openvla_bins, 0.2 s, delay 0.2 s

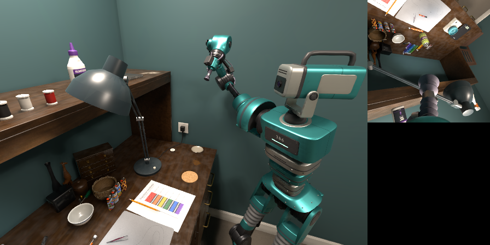R 97 -182 733, -42 89 -17, 61 14 -78, 40. Camera 737, 1 -91 -42

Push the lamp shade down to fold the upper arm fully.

117 134 122 103 117 139 255
